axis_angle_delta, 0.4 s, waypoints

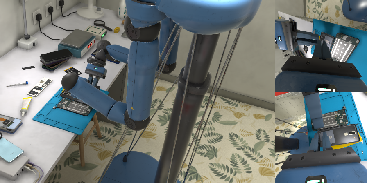R 354 -48 67, 0 66 -76, 100 0 0, 14. L 354 -5 81, -1 -71 -71, 0 71 -71, 7. Base. Camera -130 1092 989, 17 -79 -59, -94 -30 13

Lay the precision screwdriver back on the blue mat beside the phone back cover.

right position: 0.0 1.5 0.0; rotation: 0.96 0.27 -0.06 0.5; gripper: 0.0
left position: 0.1 0.0 0.0; rotation: 0.14 0.41 0.90 0.1; gripper: 0.0
base: 0.0 0.0 0.0
